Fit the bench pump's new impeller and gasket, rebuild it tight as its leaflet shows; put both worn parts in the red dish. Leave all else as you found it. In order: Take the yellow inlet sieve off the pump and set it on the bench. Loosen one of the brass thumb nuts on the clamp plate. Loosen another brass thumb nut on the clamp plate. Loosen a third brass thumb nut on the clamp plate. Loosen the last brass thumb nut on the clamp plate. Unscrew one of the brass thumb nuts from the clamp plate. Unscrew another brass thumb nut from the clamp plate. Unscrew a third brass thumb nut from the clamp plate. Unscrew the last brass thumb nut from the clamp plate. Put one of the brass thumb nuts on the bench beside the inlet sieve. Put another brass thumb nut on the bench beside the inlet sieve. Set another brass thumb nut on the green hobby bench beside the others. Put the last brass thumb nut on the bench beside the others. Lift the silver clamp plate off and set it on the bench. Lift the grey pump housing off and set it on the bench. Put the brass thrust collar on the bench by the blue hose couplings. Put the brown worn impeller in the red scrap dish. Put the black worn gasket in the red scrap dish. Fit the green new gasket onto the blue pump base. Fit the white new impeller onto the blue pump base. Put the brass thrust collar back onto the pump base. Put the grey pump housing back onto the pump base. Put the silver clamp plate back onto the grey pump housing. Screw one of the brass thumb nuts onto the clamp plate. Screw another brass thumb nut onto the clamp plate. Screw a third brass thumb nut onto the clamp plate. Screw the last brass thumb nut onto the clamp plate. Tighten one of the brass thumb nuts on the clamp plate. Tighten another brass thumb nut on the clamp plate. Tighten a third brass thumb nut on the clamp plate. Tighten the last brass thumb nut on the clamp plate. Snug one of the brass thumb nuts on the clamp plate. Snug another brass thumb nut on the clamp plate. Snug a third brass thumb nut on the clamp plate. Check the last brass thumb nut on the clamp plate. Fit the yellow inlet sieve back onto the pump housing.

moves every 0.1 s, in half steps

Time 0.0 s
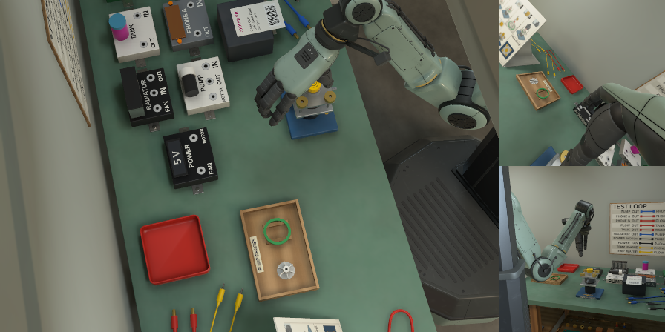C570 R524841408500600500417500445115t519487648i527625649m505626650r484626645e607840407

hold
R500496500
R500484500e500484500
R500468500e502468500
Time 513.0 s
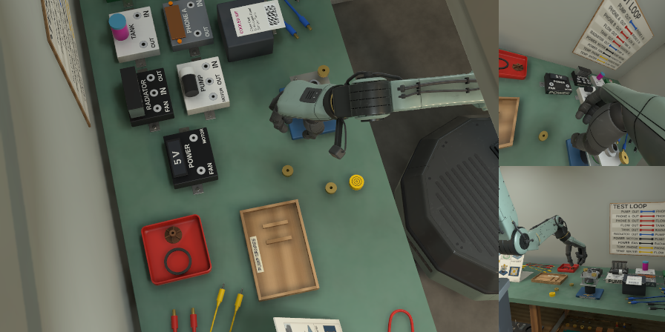C570 R523861399501600501410501543030t519532649i530580650m508581650r487548580e636807406

R490566457498440502500
R493568467498442502500
R494564477496448502500
R495558486496456502500
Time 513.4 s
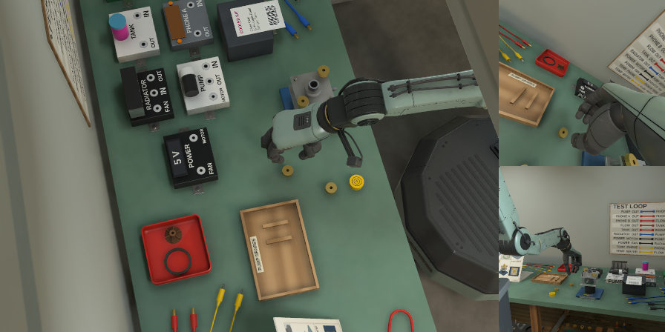C570 R521874392501600501400501505030t519532649i530580650m508581650r487548580e635807407

R499546494498470502500
R500532500498484502500
R500516500498492502500
hold
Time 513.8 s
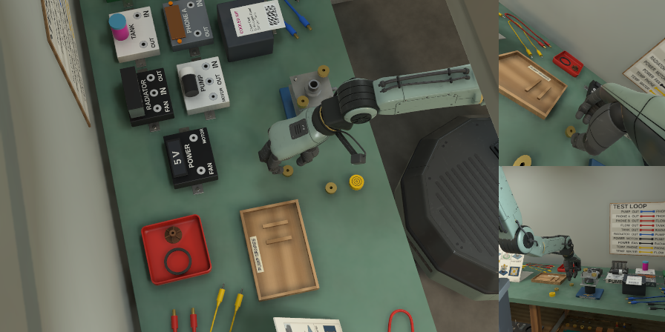C570 R520883390500600500401500484030t519532649i530580650m508581650r487548580e633806409

R500500500
hold
hold
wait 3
R500516500
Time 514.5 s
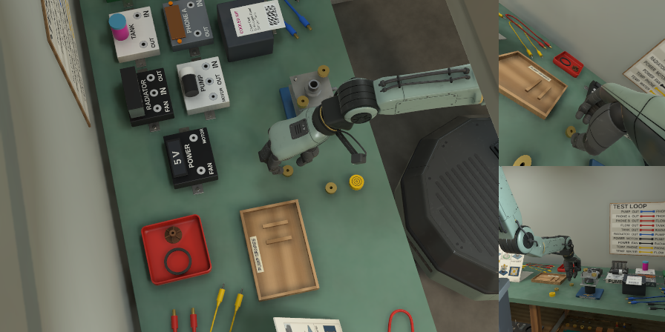C570 R520883390500600500401500484030t519532649i530580650m508581650r487548580e633806409

R500532500
R500538500
R500536500
R500530500
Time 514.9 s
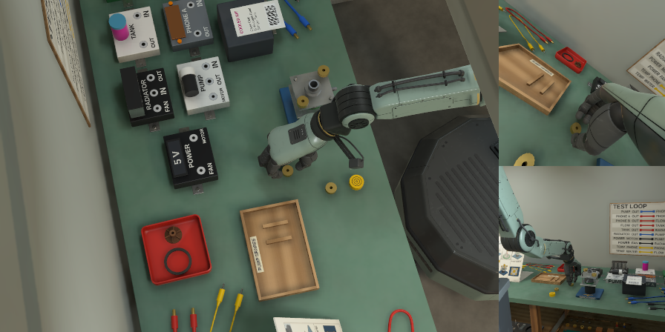C570 R520890390500600500401500484030t519532649i530580650m508581650r487548580e630805408

R500520500
R500508500
hold
hold
Rt500502500i500498500m500498500
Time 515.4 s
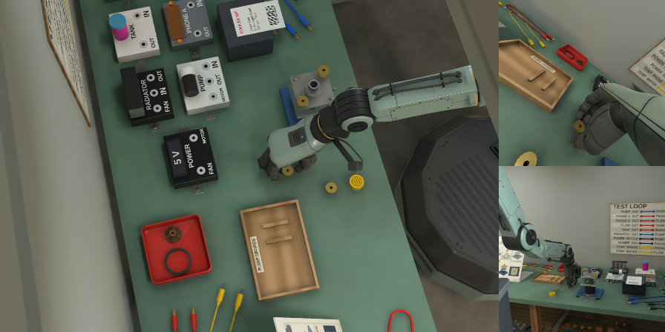C570 R520893390500600500401500484030t519532649i530580650m508581650r487548580e629804408

Rt500505500i500495500m500495500
hold
Rt500504500i500495500m500495500
Rt500504500i500495500m500495500
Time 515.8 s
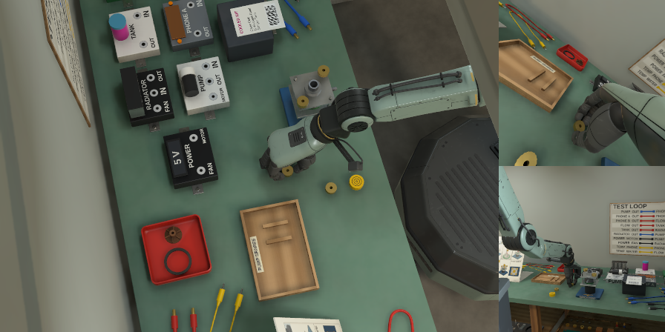C570 R520893390500600500401500484020t519536649i530575650m508576650r487548580e629804408

Rt500504500i500495500m500495500
Rt500501500i500499500m500499500
Rt501506498i500498498m500498498r500500499
Rt501511497i499496498m500496498r500500496
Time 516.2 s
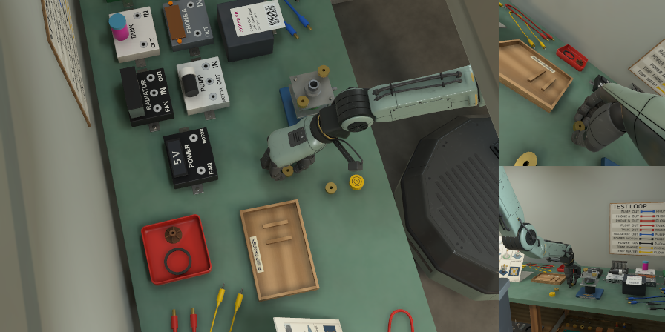C570 R520893390500600500401500484018t519536649i531574650m508574650r487549580e629804408

Rt501513496i499494498m500495497
R500500500r500500496
Ri499493498m500494498r500500497
Rr500500497
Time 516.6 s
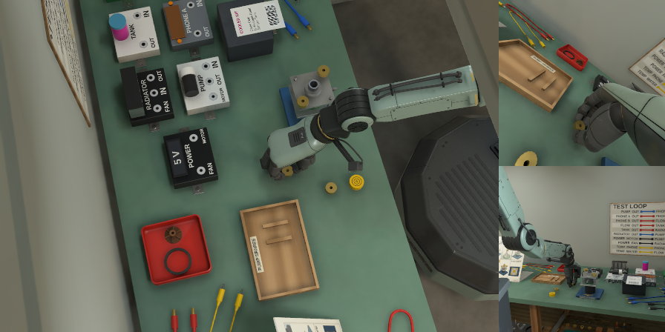C570 R520893390500600500401500484016t519538648i531573650m508574649r487549575e629804408

Rr500500497
Rr500501497
hold
Rr500501497
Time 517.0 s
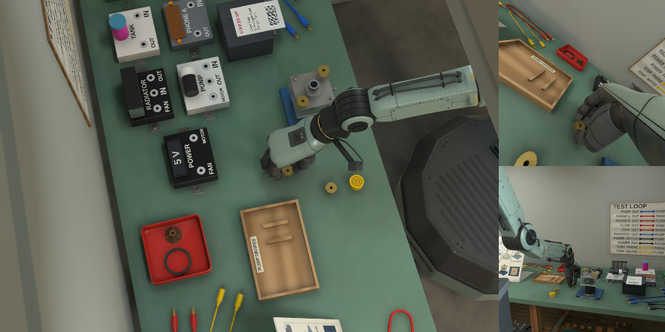C570 R520893390500600500401500484016t519538648i531573650m509574650r487549571e629804408

hold
hold
Rr500501498
R500496500
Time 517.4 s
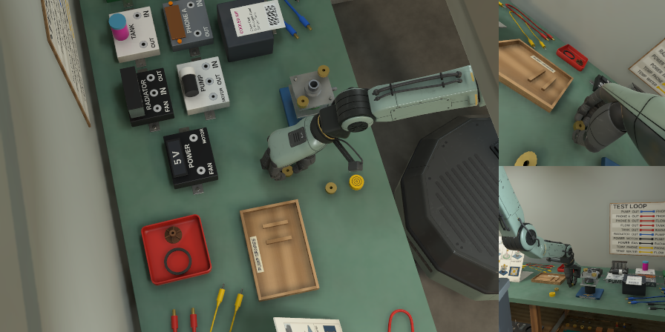C570 R520893390500600500401500484016t519538648i531573650m509574650r487550568e629804408

R500494500
R500492500
R500490500
R500486500
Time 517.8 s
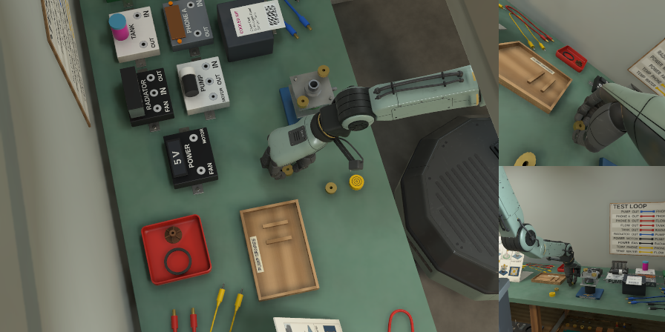C570 R520891390500600500401500484016t519538648i531573650m509574650r487551567e630805408

R500482500
R500478500
R502476500
R500478500
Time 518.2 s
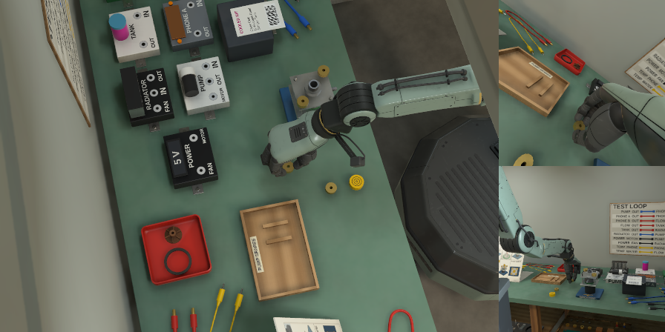C570 R520886390500600500401500484016t519538648i531573650m509574650r487551567e632806408

R500488500
hold
hold
hold
R500498500t502512497m499493497r499501500
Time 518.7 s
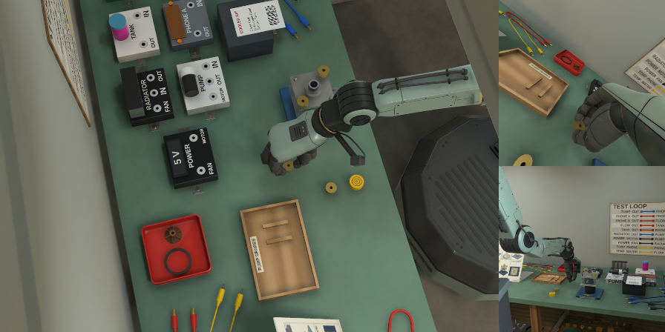C570 R520885390500600500401500484016t519538648i531573650m509574650r487551567e632806409

hold
hold
hold
R500480500500498500500
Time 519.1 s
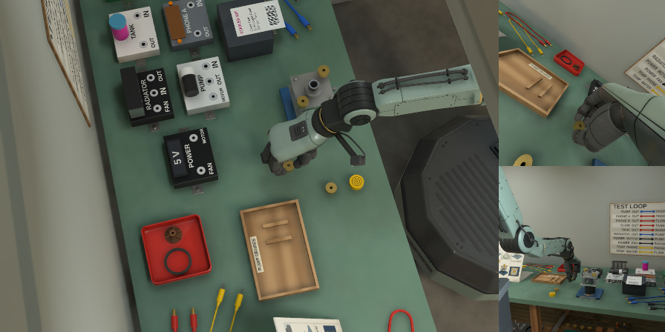C570 R520885390500600500401500484016t520538648i531573650m508573649r486552567e632806409

R500458502500492500500
R501442510500476500500
R502436518500462498500
R501432528500454498500
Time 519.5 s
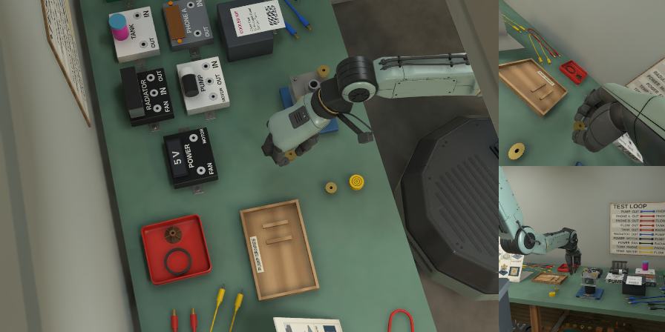C570 R521872393500600501407500464016t520538648i531573650m508573649r486552567e633806411

R502432542500450500500
R503432555498446500500
R504436567498442498500
R505444579500440498500
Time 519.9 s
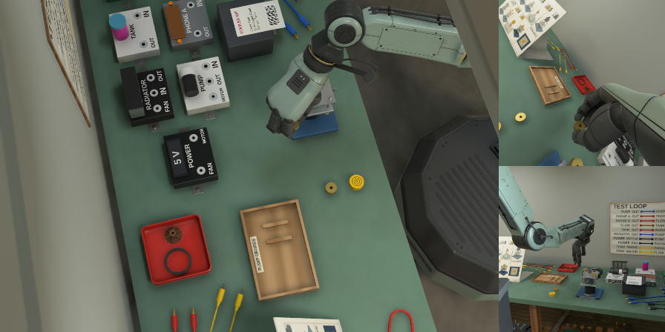C570 R522859404499600501426500433016t520538648i531573650m508573649r486552567e626803418

R506456587500438498500
R506466591498440496500
R506482587498444496500
R507494581500448498500
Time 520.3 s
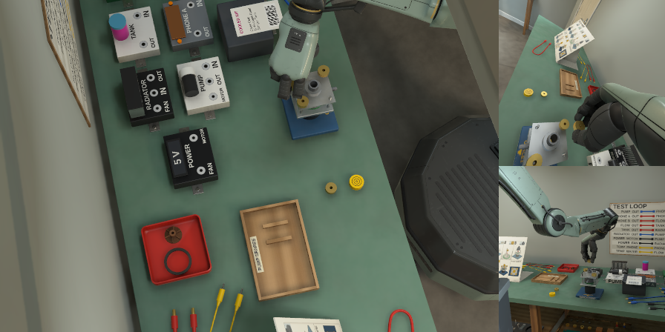C570 R523852425499600500468500405016t520538648i531573650m508573649r486552567e612792430

R506510563500458498500
R504524543500470498500
R504532526500478498500
R501530512
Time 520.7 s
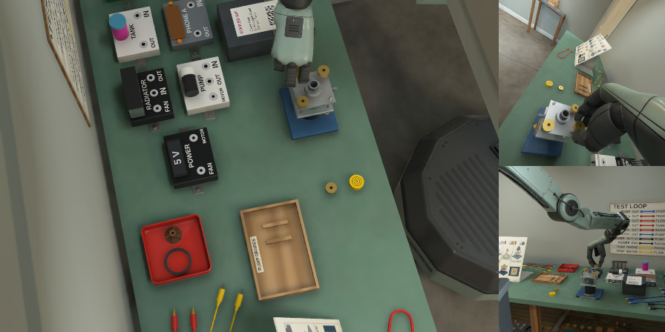C570 R524857434500600499489500401016t520538648i531573650m508573649r486552567e602780438

R500524502502498500500
R500512500
hold
hold
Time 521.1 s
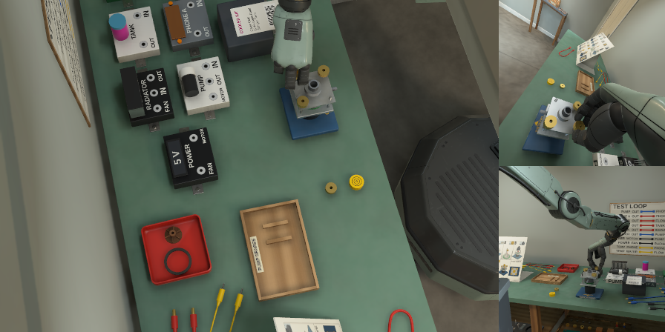C570 R524860434500600500489500401016t520538648i531573650m508573649r486552567e600778438

hold
hold
R500500498
hold
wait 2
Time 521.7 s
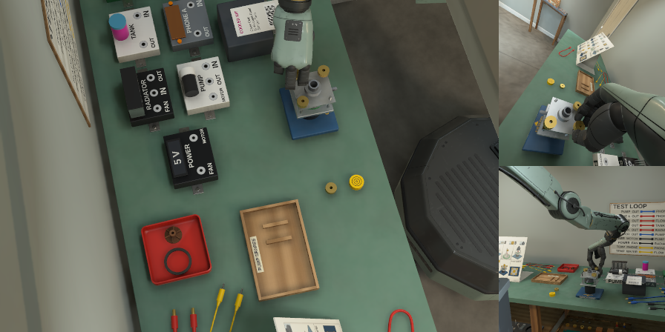C570 R524860434500600500489500401016t520538648i531573650m508573649r486552567e600778438

R500502500
R500504500
R500504500
R500504500
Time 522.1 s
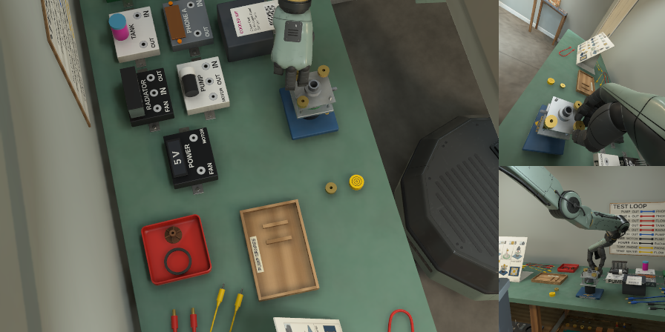C570 R524861434500600500489500401016t520538648i531573650m508573649r486552567e600778438

R500506500
R502506500t501512497m500495498
R500504500
R500504500
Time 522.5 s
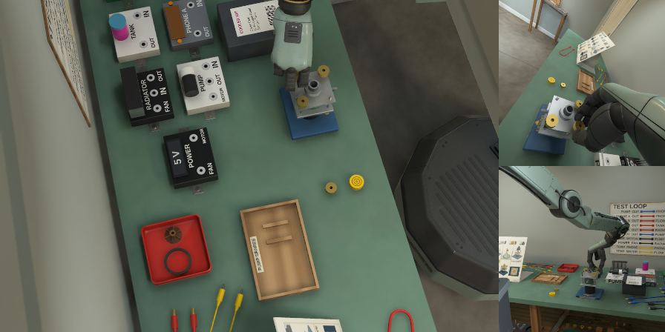C570 R524862434500600500489500401016t520538648i531573650m508573649r486552567e599777439

R500506500
hold
R500502500
hold
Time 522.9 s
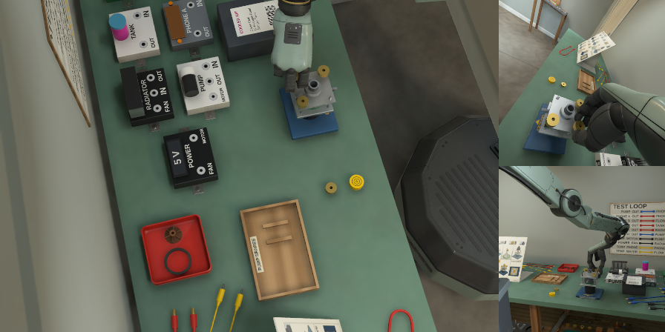C570 R524863434500600500489500401016t520538648i531573650m508573649r486552567e599776439

hold
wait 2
R500502498
R500504498
R500502500500512500500
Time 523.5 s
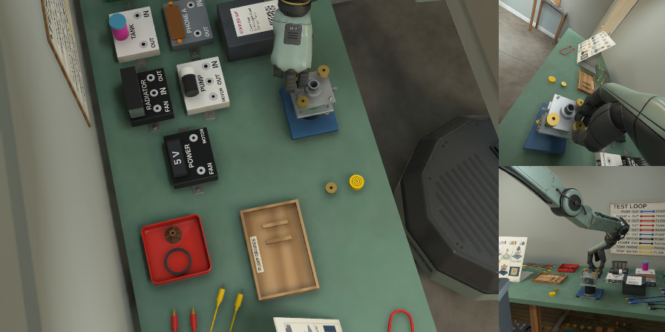C570 R524863434500600500488500401016t520538649i531573650m508573649r486552567e598776439

R500500500500526500500
R502500498500536500500
R502500498500542500500
R502500500500546502500
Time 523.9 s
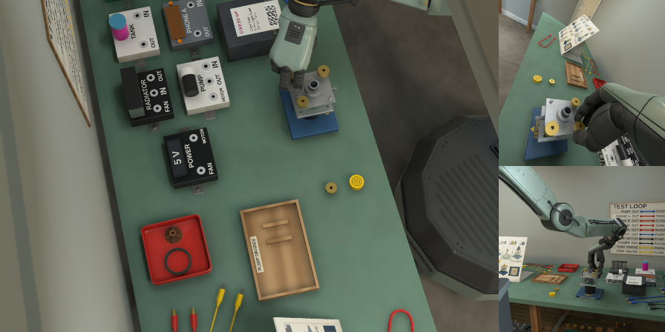C570 R524863434501600500460500408016t518538648i531572649m508574650r486552567e609788436

R500500500500552502500
R502500498500556500500
R502500498500556500500
R500500498500554500500
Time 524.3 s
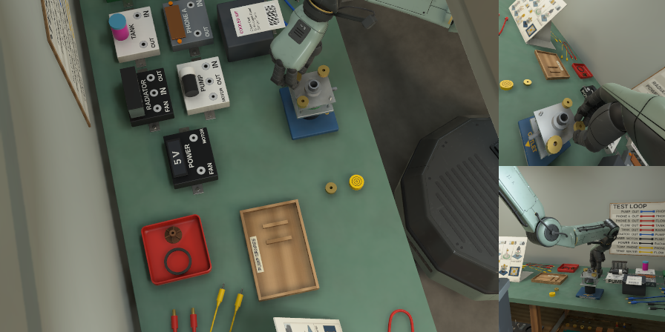C570 R524863434501600500426500433016t518538648i531572649m508574650r486552567e623799431

R500500498500554502500
R502500498502556502500
R502500498502556500500
R500500498500554500500
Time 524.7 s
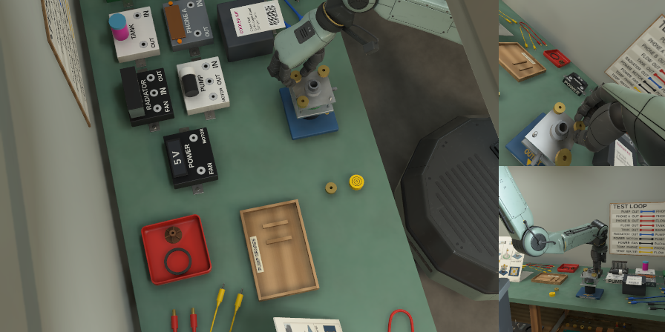C570 R524863434500600500405500470016t518538648i531572650m508574650r486552567e633806425

R500500498500548500500t504512497m500493498
R500500498502538500500
R500500498502522500500
hold
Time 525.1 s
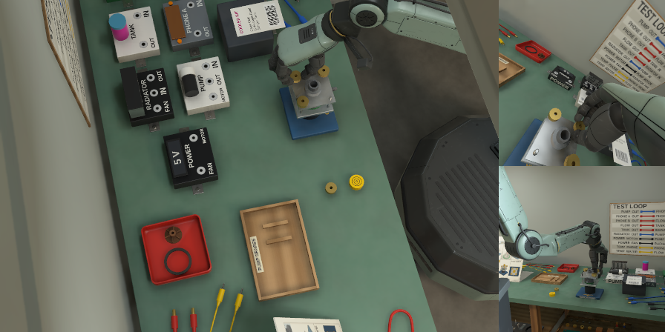C570 R524863434500600500400500494016t518538648i531572650m508574650r486552567e638808421

hold
Rt503509498i499496499m500495498
Rt501503500i500499500m500499500
Rt500499500i500501500m500501500
hold
Rt500499500i500501500m500501500
Ri500501500m500501500
Rt500497500i500504500m500503500
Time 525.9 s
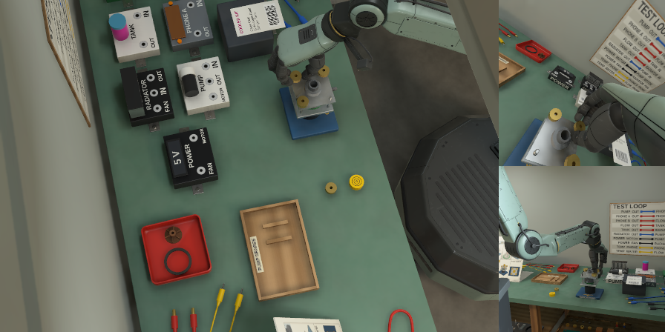C570 R524863434500600500400500493020t518536649i531574650m508576650r486552567e638808421

Rt501495500i500506500m500506500r500498504
Rm500505499r501497507
Ri500503500r501497508
Ri500502500m500500499r500499507
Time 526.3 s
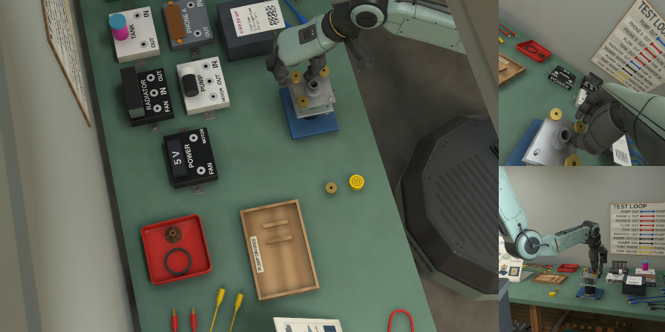C570 R524863434500600500400500493030t519531649i531580650m508581650r487549574e638808421

Rm500499500r500500505
hold
Rr500500502
hold
hold
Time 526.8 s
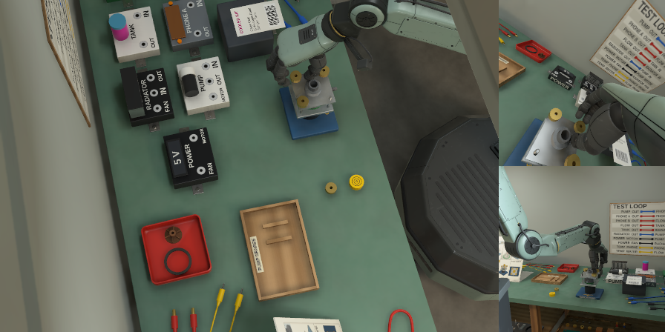C570 R524863434500600500400500493030t519531649i531581650m508581650r486548579e638808421

R500480500
R502460498
R505450488500494500500
R511450471500486500500
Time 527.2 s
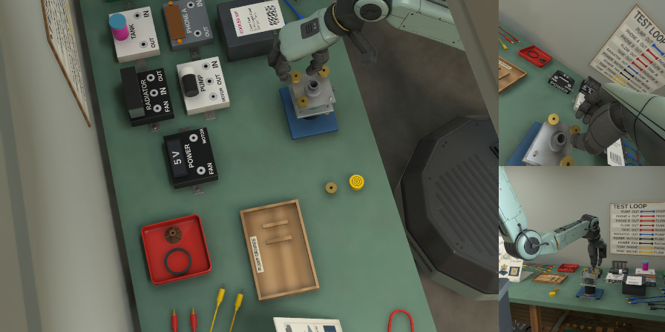C570 R525855432500600500401500490030t519531649i531581650m508580650r486548579e638808421

R519466444500478500500
R527486420500470498500
R530504410500466498500
R532518409500464500500
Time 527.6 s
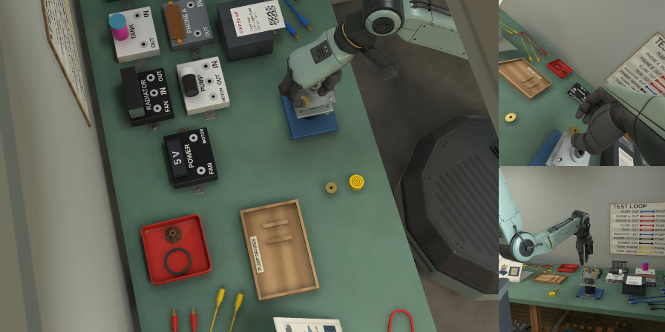C570 R531853414500600501405500467030t519531649i531581650m508580650r486548579e642809418

R532528411498464500500
R532534413498466500500
R530542416498466500500
R529550420498466498500
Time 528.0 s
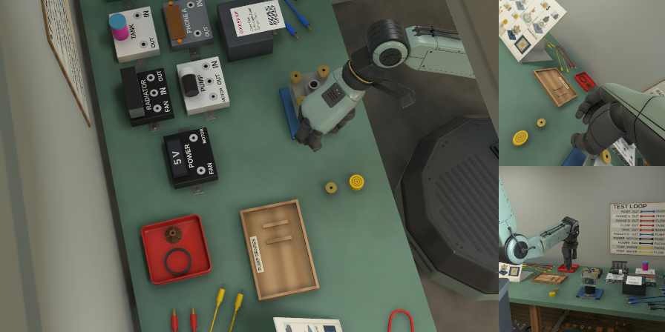C570 R538861395500600501418500443030t519531649i531581650m508580650r486548579e646811414

R527560428498466498500
R524568436498466500500
R519570449498468502500
R513568463498472500500
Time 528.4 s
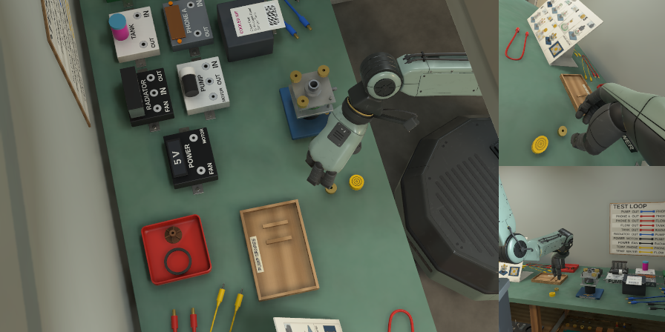C570 R543876382500600501435501424030t519531649i531581650m508580650r486548579e645811412

R508554479498480500500
R503536490498488500500
R502518496500494500500
hold
